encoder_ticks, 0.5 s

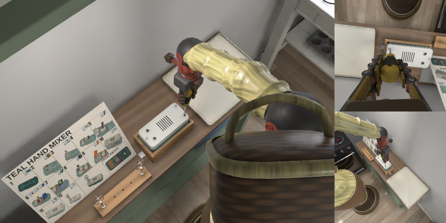R joints -11 -5 29 104 1 51 160, 484 94 295, 1 1 -100, -52 86 0, 30. Torso joints 315. Base. Camera -38 339 1439, 39 -13 -91, -33 -94 -1
1920,1987,2380,3235,2055,2629,3864,30,315,0,0,2048

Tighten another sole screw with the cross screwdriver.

1919,1981,2377,3236,2048,2635,3776,21,315,0,0,2048
